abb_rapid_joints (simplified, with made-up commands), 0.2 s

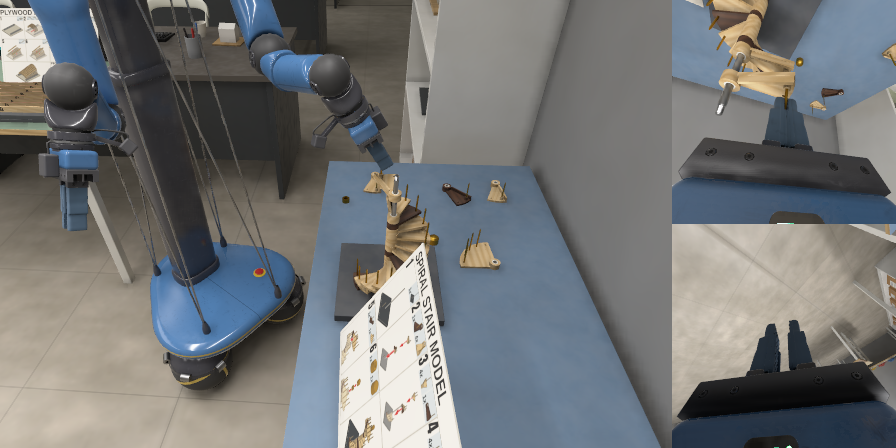R joints 26 -2 133 -17 -105 60, 396 -441 1059, 25 -43 -87, 96 -1 28, 16. L joints -23 37 70 -28 -96 65, 672 82 1032, 33 37 -87, -75 66 0, 3. Torso joints 771. Base. Camera 1129 -614 1544, -50 59 -64, 77 64 -2
T_ROB_R: MoveAbsJ [26.4,-1.7,132.9,-16.5,-104.8,60.0], v10, fine, tool0;
T_ROB_R: g_MoveTo 15.9;
T_ROB_L: MoveAbsJ [-22.7,36.8,70.5,-28.5,-95.9,65.4], v10, fine, tool0;
T_ROB_L: g_MoveTo 2.9;
Set_torso [770.5];
Set_base [0.0,0.0,0.0];

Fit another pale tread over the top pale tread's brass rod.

T_ROB_L: MoveAbsJ [-22.6,35.9,68.3,-28.1,-92.8,66.1], v150, fine, tool0;
T_ROB_L: g_MoveTo 0.0;
Set_base [-0.2,0.0,0.0];
